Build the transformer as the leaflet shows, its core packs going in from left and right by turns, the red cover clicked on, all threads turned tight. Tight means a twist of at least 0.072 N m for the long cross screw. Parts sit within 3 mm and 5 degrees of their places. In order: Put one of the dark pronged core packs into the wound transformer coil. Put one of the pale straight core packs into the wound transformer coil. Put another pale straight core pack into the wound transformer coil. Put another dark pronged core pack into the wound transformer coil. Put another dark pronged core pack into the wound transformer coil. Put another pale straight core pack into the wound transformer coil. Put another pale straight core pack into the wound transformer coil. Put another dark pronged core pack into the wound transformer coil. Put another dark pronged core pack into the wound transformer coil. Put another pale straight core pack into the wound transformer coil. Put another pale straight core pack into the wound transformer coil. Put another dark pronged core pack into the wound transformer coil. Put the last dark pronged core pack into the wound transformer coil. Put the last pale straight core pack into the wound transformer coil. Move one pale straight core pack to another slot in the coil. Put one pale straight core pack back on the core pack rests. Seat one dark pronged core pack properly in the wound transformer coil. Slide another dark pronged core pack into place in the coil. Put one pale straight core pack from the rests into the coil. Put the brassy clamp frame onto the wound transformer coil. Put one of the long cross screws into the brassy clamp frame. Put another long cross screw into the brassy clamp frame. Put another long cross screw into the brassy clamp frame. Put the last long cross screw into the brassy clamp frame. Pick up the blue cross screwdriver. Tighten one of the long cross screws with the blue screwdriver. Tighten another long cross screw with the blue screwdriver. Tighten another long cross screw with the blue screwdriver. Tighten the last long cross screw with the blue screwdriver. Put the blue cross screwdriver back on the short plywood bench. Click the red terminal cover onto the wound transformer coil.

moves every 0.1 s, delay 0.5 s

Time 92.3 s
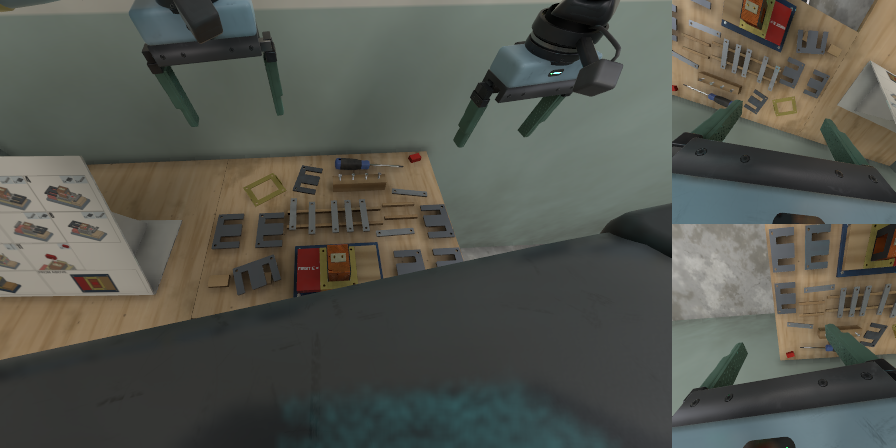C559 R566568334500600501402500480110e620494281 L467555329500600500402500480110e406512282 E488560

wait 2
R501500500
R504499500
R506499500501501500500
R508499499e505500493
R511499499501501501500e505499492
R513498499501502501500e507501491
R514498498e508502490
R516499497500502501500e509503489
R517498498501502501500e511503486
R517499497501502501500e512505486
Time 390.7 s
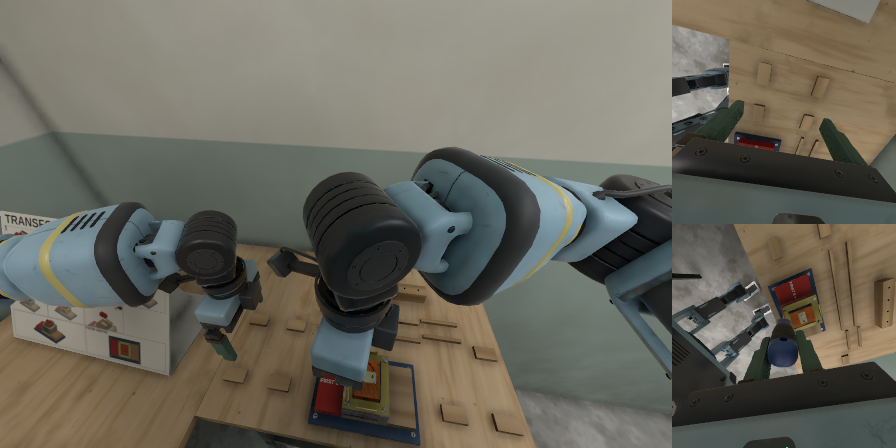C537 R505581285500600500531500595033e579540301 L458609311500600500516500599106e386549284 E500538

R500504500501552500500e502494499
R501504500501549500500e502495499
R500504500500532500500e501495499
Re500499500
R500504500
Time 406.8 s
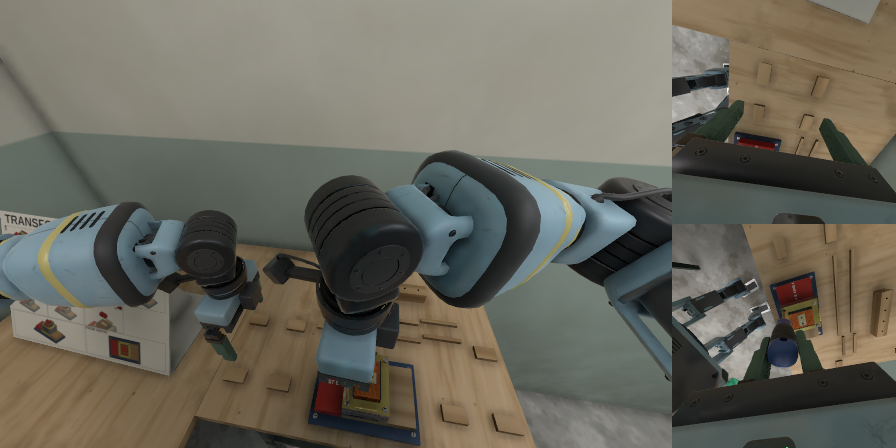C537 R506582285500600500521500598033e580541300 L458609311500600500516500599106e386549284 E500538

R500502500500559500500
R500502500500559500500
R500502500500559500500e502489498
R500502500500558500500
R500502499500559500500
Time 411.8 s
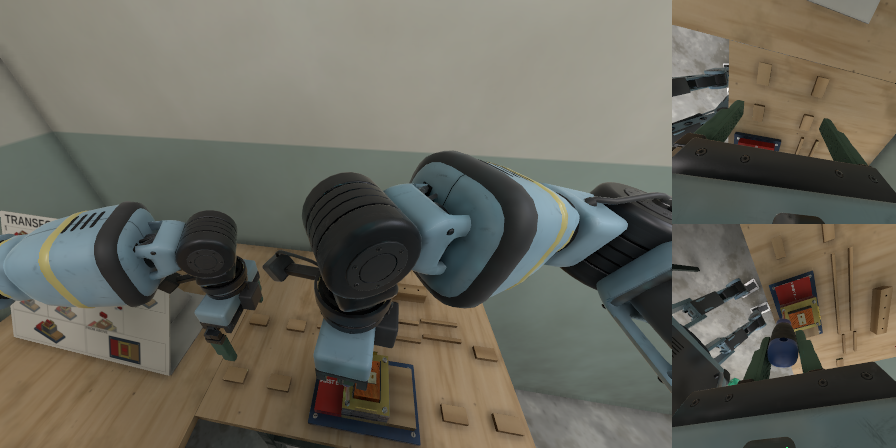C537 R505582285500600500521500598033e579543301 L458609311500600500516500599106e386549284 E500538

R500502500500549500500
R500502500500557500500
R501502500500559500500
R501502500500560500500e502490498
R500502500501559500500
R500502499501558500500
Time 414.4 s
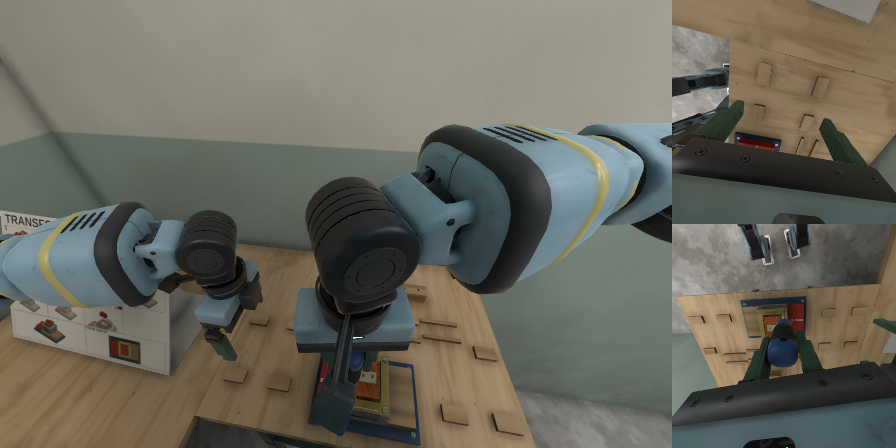C537 R505582284500600500400500510033e581521297 L458609311500600500516500599106e386549284 E500538

R500500500500442500500
R500499500499442500500
R500499500499443500500e500511503
R500500500500442500500
R500500500500442500500
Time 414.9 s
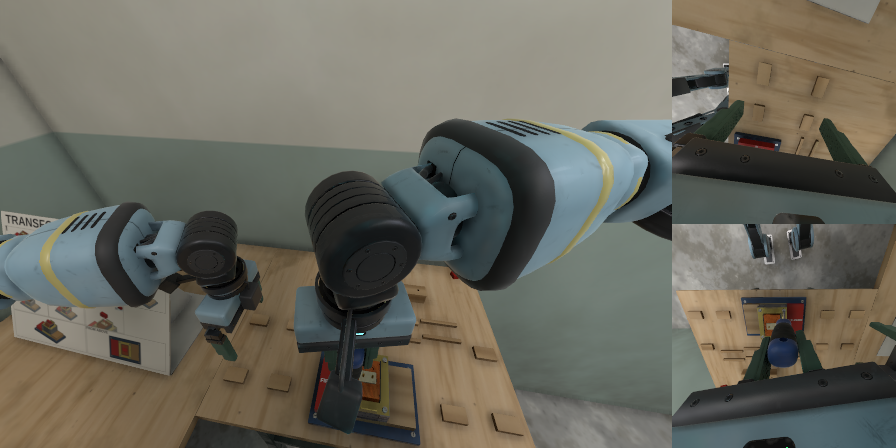C537 R506581284500600500401500484033e581521296 L458609311500600500516500599106e386549284 E500538

R500500500499442500500e499510502
R500500501499442500500
R500500501500442500500
R500501500500442500500
R500500500500442500500e500509502
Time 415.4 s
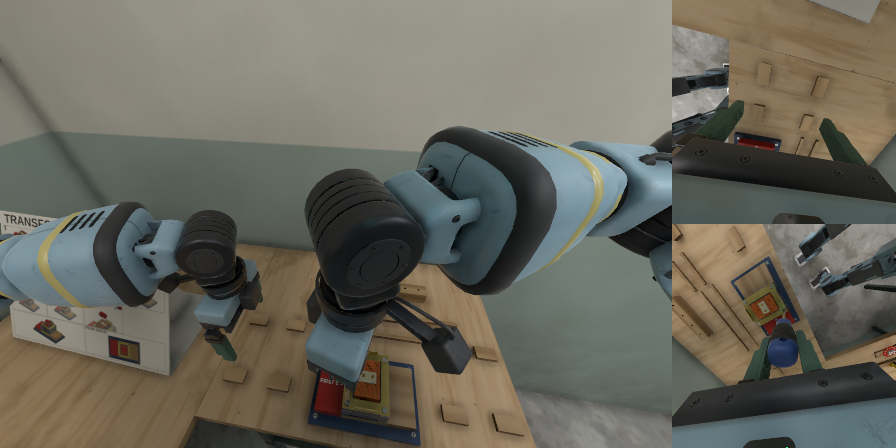C537 R506580284500600500469500405033e581527298 L458609311500600500516500599106e386549284 E500538

R500500500500443500500
R500500500499443500500
R500499500499442500500e498507501
R499500500500442500500
R499500500500442500500
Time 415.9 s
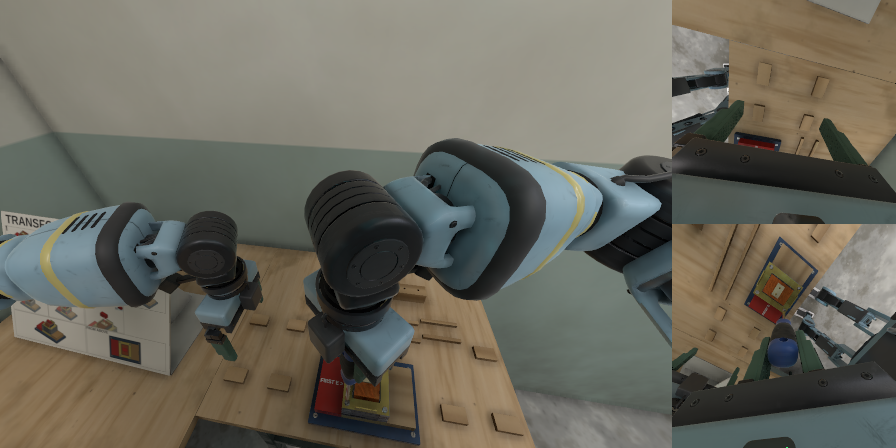C537 R506581285500600500570500429033e580534300 L458609311500600500516500599106e386549284 E500538

R500500500499442500500e500509501
R500500500499443500500
R500500500500443500500
R499500500500446501500e499505500
R500504500499466500500
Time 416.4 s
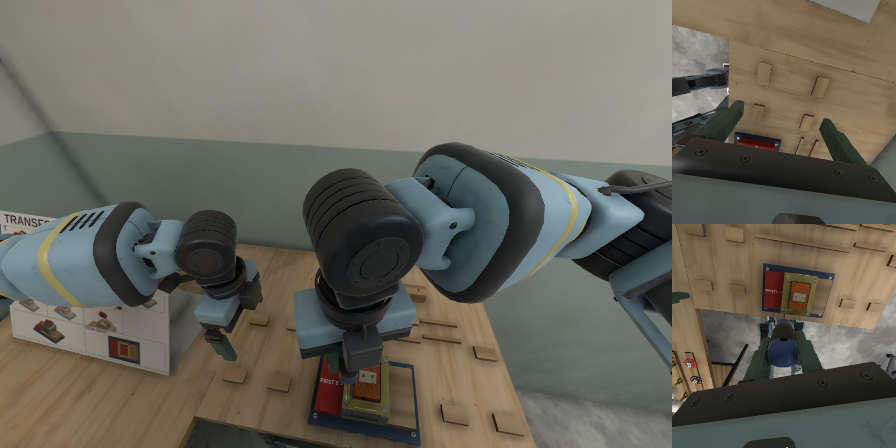C537 R506581284500600500595500530033e579538300 L458609311500600500516500599106e386549284 E500538

R500507500500488500500e501497499
R500506500e502497500
Re501498500
hold
hold
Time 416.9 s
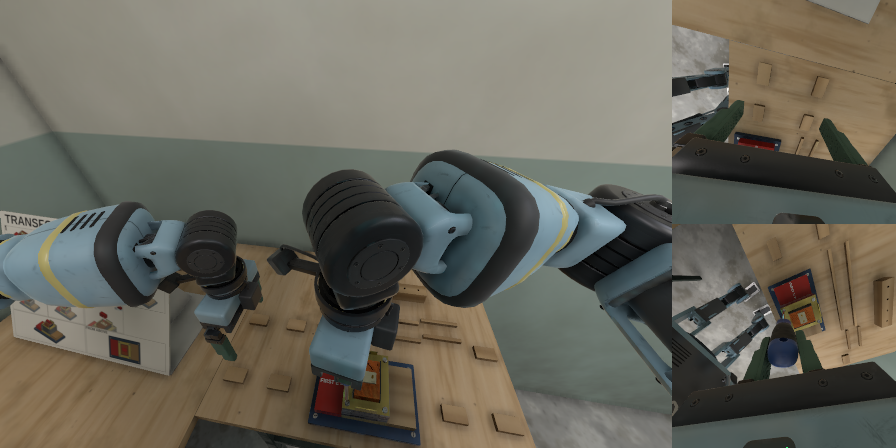C537 R505582285500600500522500597033e579544301 L458609311500600500516500599106e386549284 E500538

R500502500500525500500
R500502500500549500500
R501502500501558500500e503493499
R501502500501558500500
R501503500500559500500
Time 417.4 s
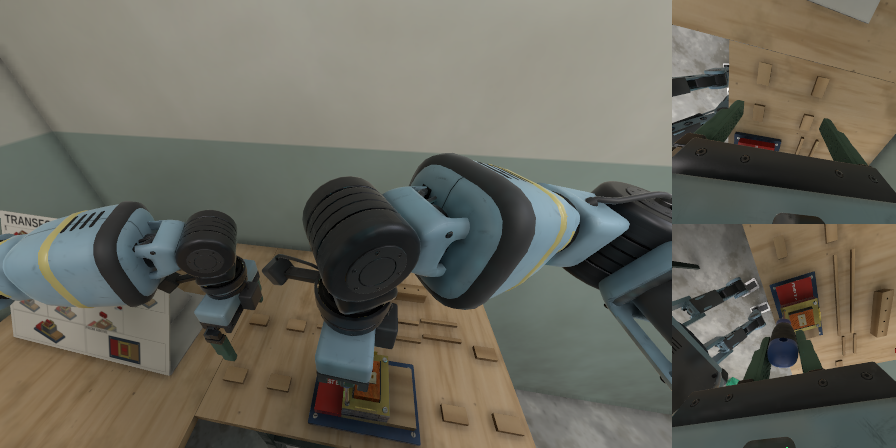C537 R505582285500600500521500598033e579542301 L458609311500600500516500599106e386549284 E500538

R500503500500559500500e502492499
R500503500500559500500
R500503500500559500500
R500503499500560500500
R500503499501559500500e502491499
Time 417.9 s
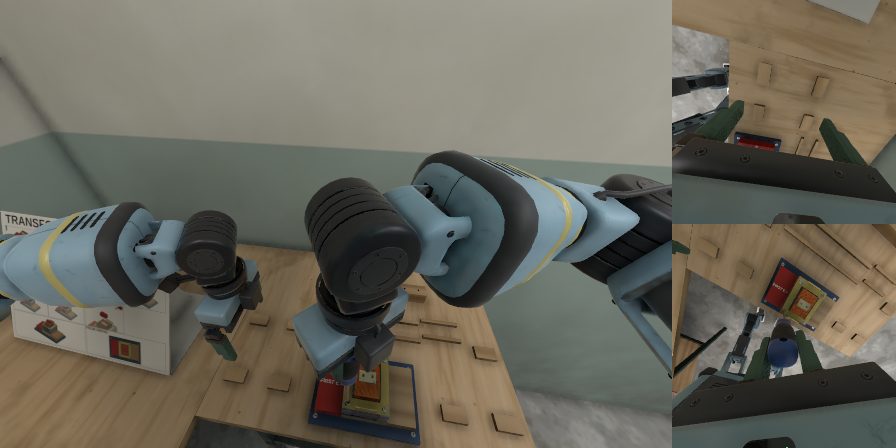C537 R506582285500600500589500545033e580540300 L458609311500600500516500599106e386549284 E500538

R500503499500558500500
R500503500500558500500
R500503500500559500500e501490498
R500503499500559500500
R500503499501559500500
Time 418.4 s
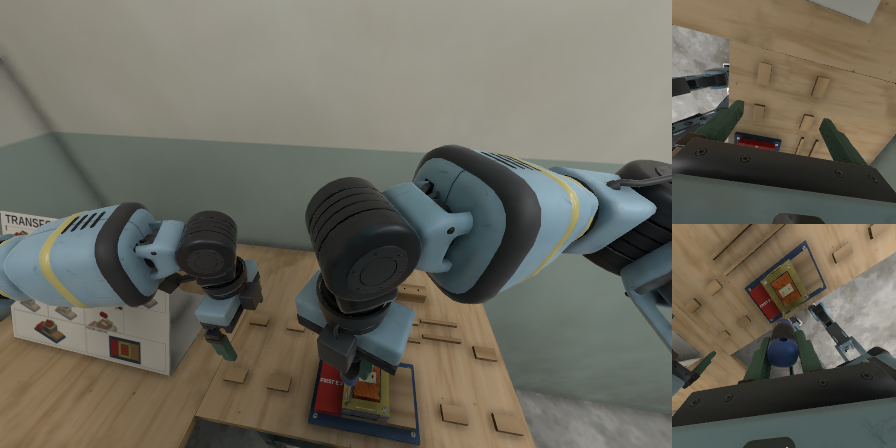C537 R506582285500600500581500441033e580536300 L458609311500600500516500599106e386549284 E500538

R500503499501559500500e500488497
R500503500500559500500
R500503500500559500500
R500503500501559500500
R500503500501559500500e498489497
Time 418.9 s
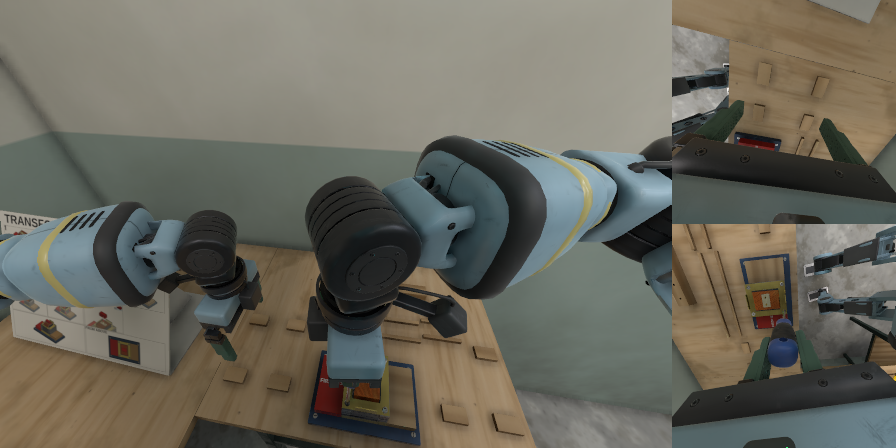C537 R506582284500600500486500401033e581529299 L458609311500600500516500599106e386549284 E500538

R500503500501559500500
R500502500501554500500e499488497
R500499500501535500500
R500495500500509500500
R500495500500478500500
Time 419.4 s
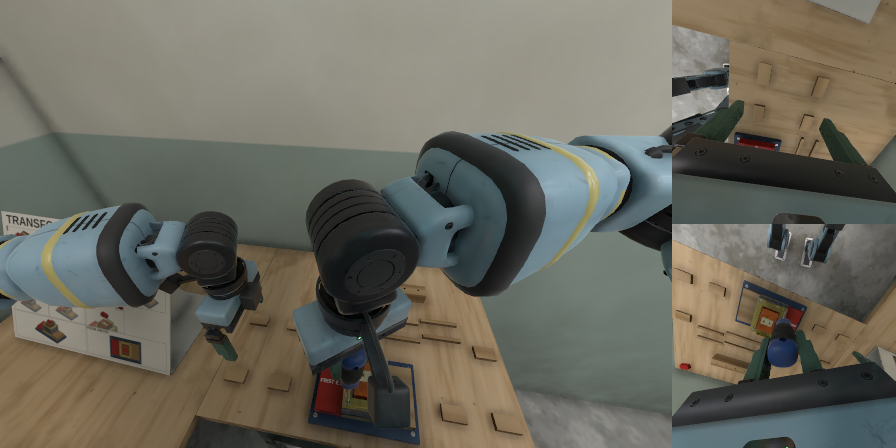C537 R506583285500600500406500467033e581524298 L458610311500600500516500599106e386550284 E500538

R500497500500454500500e500507503
R500500500500444500500
R500499500499442500500
R500499500499443500500e500511503
R500500501500442500500
